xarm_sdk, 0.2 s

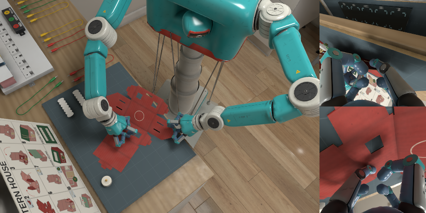R 555 -8 20, -13 46 -88, -26 84 47, 6, tips 0 0 123, 19 0 91, 0 20 91, -19 0 91. L 449 128 39, 28 -64 -72, -28 66 -70, 7, tips 0 1 124, 19 0 91, 0 -19 91, -19 0 91. Base. Camera 848 268 1017, -42 -21 -88, -51 86 4
right.set_servo_cartesian([554.9, -8.2, 20.4, 151.6, 0.5, -163.3])
right.set_gripper_position(41)
right.move_thumb(0.0, 0.1, 122.7)
right.move_index(19.1, 0.0, 91.2)
right.move_middle(0.0, 19.5, 90.9)
right.move_ring(-19.3, 0.0, 90.8)
left.set_servo_cartesian([449.5, 128.3, 39.0, -135.9, 0.4, -156.9])
left.set_gripper_position(44)
left.move_thumb(0.0, 0.5, 123.7)
left.move_index(19.2, 0.0, 90.8)
left.move_middle(0.0, -19.4, 91.2)
left.move_ring(-19.1, 0.0, 91.1)
base.move(0.0, 0.0, 0.0)

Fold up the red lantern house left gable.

right.set_servo_cartesian([555.1, -10.4, 14.3, 152.1, 0.3, -163.4])
right.set_gripper_position(160)
right.move_thumb(0.0, -17.0, 129.7)
right.move_index(19.3, 0.0, 91.4)
right.move_middle(0.0, 19.9, 91.3)
right.move_ring(-19.3, 0.0, 91.4)
left.set_servo_cartesian([479.3, 129.6, 57.7, -134.9, 0.4, -157.1])
left.set_gripper_position(43)
left.move_thumb(0.0, 0.2, 122.9)
left.move_index(19.3, 0.0, 90.7)
left.move_middle(0.0, -18.9, 91.3)
left.move_ring(-19.0, 0.0, 91.8)
base.move(-0.1, 0.0, 0.0)
